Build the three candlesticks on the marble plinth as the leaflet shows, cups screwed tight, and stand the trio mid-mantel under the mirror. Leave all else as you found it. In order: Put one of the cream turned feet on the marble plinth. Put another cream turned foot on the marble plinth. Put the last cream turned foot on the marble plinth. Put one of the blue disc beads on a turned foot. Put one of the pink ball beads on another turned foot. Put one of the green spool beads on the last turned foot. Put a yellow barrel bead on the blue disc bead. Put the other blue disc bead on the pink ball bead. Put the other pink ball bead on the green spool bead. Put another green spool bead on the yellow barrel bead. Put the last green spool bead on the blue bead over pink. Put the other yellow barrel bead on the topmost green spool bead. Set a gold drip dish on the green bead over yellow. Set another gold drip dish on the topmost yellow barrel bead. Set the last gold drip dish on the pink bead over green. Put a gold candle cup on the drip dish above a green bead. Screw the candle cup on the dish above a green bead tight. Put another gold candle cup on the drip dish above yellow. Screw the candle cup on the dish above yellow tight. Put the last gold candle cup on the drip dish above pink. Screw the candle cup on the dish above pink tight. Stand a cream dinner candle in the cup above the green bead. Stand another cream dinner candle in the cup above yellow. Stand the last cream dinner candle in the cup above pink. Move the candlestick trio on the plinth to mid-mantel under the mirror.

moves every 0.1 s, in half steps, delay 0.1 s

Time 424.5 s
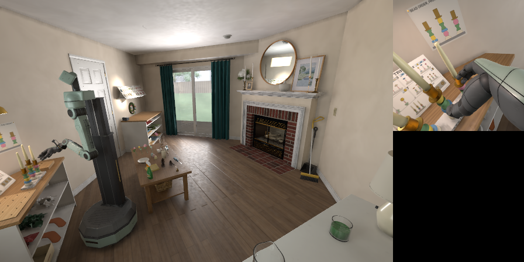C517 R110670618453552429419507559075t520509649i530604650m508602650r487548580e240660609

R497530480468508512500t500503500i500496500m500496500
R497530480470508513500t500502500i500496500
R498530478471508511500t500499500i500499500
R499528481472506509500t500506499i500496499m500496499r500500498
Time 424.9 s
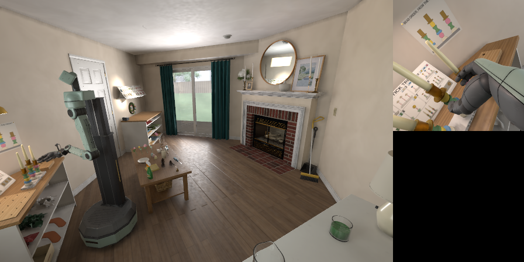C517 R109675613445530422422514561060t520516649i530596650m508595650r487548580e245659607

R499524486474506509500t500502500i500499500m500499500r501500500
R499518490481506505500t500504500i500498500m500498500r500500499
R499512493489504503500t500499500i500501500m500501500r500500501
R500506496495502502500
